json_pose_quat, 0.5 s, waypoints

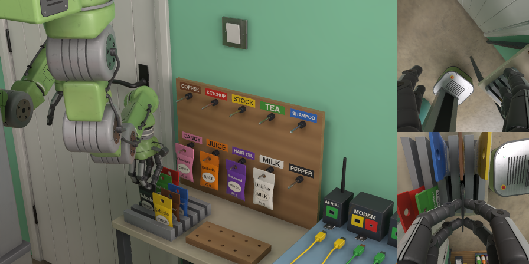R 500 1 120, 0 0 -100, -99 11 0, 0, tips 18 -7 146, 18 8 146, -18 7 146, -18 -8 146. L 516 275 266, 0 0 -100, 63 -78 0, 126, tips 18 74 147, 18 -74 147, -18 -74 147, -18 74 147. Base. Camera -792 -1027 1011, 76 50 -41, 54 -84 -3
{"right": {"position": [0.500, 0.001, 0.120], "rotation": [0.001, -0.667, 0.745, 0.001], "gripper": 0.000, "thumb": [0.018, -0.007, 0.146], "index": [0.018, 0.008, 0.146], "middle": [-0.018, 0.007, 0.146], "ring": [-0.018, -0.008, 0.146]}, "left": {"position": [0.516, 0.275, 0.266], "rotation": [0.001, 0.943, 0.333, -0.001], "gripper": 0.126, "thumb": [0.018, 0.074, 0.147], "index": [0.018, -0.074, 0.147], "middle": [-0.018, -0.074, 0.147], "ring": [-0.018, 0.074, 0.147]}, "base": [0.000, 0.000, 0.000]}

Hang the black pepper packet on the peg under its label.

{"right": {"position": [0.500, 0.001, 0.193], "rotation": [-0.003, -0.664, 0.748, -0.001], "thumb": [0.018, 0.002, 0.142], "index": [0.018, -0.004, 0.141], "middle": [-0.018, -0.006, 0.140], "ring": [-0.018, 0.004, 0.141]}, "left": {"rotation": [0.002, 0.944, 0.330, 0.001]}}
